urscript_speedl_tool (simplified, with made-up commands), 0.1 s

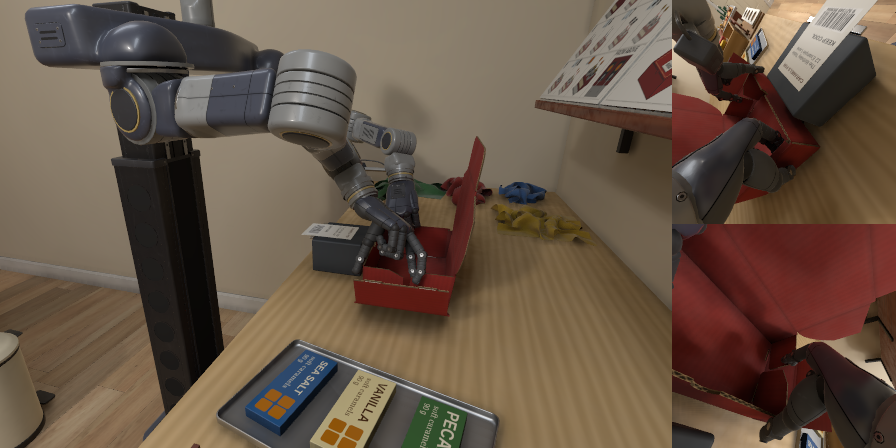R 92 316 612, -12 91 -39, 91 -6 -42, 96, tips 14 -12 123, 24 98 127, 5 103 125, -10 40 66, -22 39 60. L 156 340 823, 26 96 4, 31 -12 94, 8, tips 16 -35 124, 23 -58 125, 6 -58 124, -10 -41 58, -22 -40 55. Base. Camera 378, 0 34 94, 100 1 0

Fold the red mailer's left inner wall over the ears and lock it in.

right: speedl(in_tool([0.012, -0.005, 0.013, 0.08, -0.08, -0.04]), a=5)
right: rq_move(23)
right: set_thumb([0.005, 0.148, 0.033])
right: set_index([0.000, -0.074, 0.027])
right: set_middle([-0.006, -0.072, 0.010])
right: set_ring([0.000, 0.000, -0.020])
right: set_little([0.007, 0.000, -0.021])
left: speedl(in_tool([0.000, 0.000, 0.000, 0.00, 0.00, 0.00]), a=5)
left: rq_move(245)
left: set_thumb([0.000, 0.000, 0.000])
left: set_index([0.000, 0.000, 0.000])
left: set_middle([0.000, 0.000, 0.000])
left: set_ring([0.000, 0.000, 0.000])
left: set_little([0.000, 0.000, 0.000])
set_base([0.000, 0.000, 0.00])
